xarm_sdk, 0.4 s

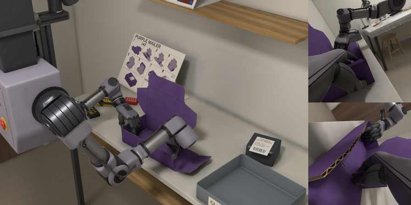R 592 -104 778, 46 14 -87, -9 99 11, 4, tips 15 47 125, 22 59 124, 5 73 122, -13 70 122, -33 72 109. L 483 120 791, -17 -27 -95, -20 95 -24, 32, tips 17 -34 124, 26 -106 124, 5 -56 125, -12 -56 122, -32 -67 110. Base. Camera -386 -1232 1872, 52 69 -50, 79 -61 -2
right.set_servo_cartesian([591.8, -104.4, 777.9, 172.7, 28.2, -178.2])
right.set_gripper_position(36)
right.move_thumb(15.0, 46.8, 124.6)
right.move_index(21.5, 58.9, 123.7)
right.move_middle(5.0, 72.8, 121.8)
right.move_ring(-12.8, 69.8, 122.3)
right.move_little(-33.4, 72.4, 109.3)
left.set_servo_cartesian([483.0, 120.0, 791.2, -166.0, -12.6, -171.4])
left.set_gripper_position(283)
left.move_thumb(17.1, -33.6, 124.2)
left.move_index(25.9, -105.5, 123.8)
left.move_middle(5.0, -55.6, 124.6)
left.move_ring(-11.6, -56.1, 122.0)
left.move_little(-32.3, -67.2, 109.8)
base.move(0.0, 0.0, 0.0)

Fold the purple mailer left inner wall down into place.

right.set_servo_cartesian([590.2, -104.5, 770.8, 173.2, 27.7, -177.8])
right.set_gripper_position(0)
right.move_thumb(17.0, 54.8, 122.6)
right.move_index(20.5, 51.9, 121.7)
right.move_middle(5.0, 73.3, 121.7)
right.move_ring(-13.1, 70.5, 122.0)
right.move_little(-33.2, 72.6, 109.3)
left.set_servo_cartesian([480.8, 121.1, 777.3, -166.9, -14.6, -171.3])
left.set_gripper_position(255)
left.move_thumb(14.6, -30.7, 124.9)
left.move_index(25.0, -90.9, 125.5)
left.move_middle(5.0, -57.2, 125.4)
left.move_ring(-11.6, -55.1, 122.0)
left.move_little(-32.4, -65.8, 109.0)
